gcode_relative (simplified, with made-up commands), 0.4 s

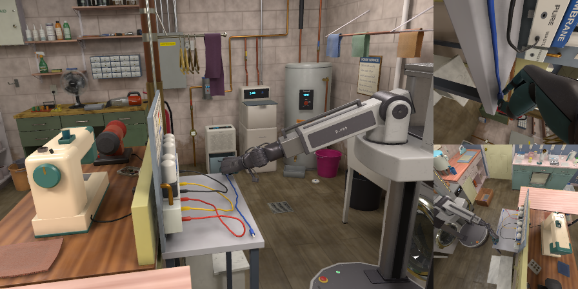R 681 -179 17, 11 -81 -58, 99 12 3, 0, tips 16 34 121, 16 62 122, 6 36 86, -9 31 77, -18 32 70. Base. Camera 727 1209 591, 0 -96 -30, -100 1 -4

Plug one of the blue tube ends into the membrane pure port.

G91 G1 X-1.0 Y0.5 Z-7.1 A0.0 B0.0 C0.0 S0.0
M100 (thumb) 1.4 10.6 -3.2
M100 (index) 2.1 -12.8 -3.3
M100 (middle) -0.3 -0.5 -1.2
M100 (ring) 0.4 -0.5 -1.6
M100 (little) 0.3 -0.6 -2.1
